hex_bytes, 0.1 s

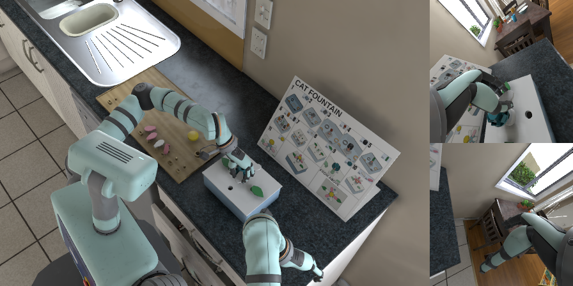R 193 985 349, 0 100 0, 97 0 -25, 81, tips 13 -10 103, 18 89 104, 3 90 105. L 78 1119 693, -3 99 -11, -93 1 37, 18, tips 14 -23 104, 21 -54 106, 5 -53 105. Base. Camera 1269, 0 80 59, 100 0 0

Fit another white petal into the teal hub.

800800800800800800000800800800800800800800800800800800800807801800F307F486781A80C7BF8138007D980D800800800
